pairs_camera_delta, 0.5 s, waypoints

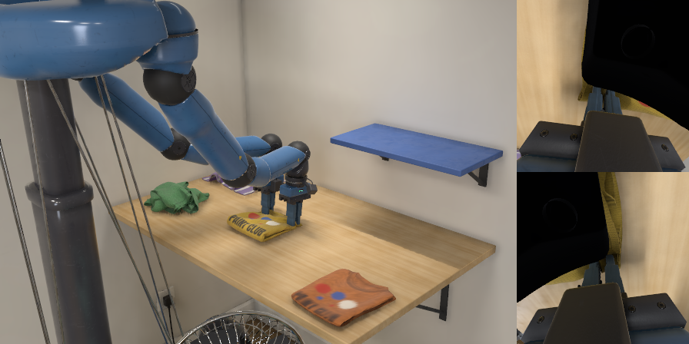R 112 155 1878, -4 96 28, 75 -16 64, 12. L 31 127 1963, -4 96 28, -75 16 -65, 8. Base. Camera 815, -4 -94 -34

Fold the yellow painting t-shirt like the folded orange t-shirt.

R: position x=-1 y=-1 z=-2 rotation rx=+0.1 ry=-0.2 rz=+0.1 grip=-6 | L: position x=-1 y=-1 z=+0 rotation rx=+0.1 ry=+0.2 rz=-0.1 grip=-3 | base forward=+0 left=+0 turn_left=+0.0
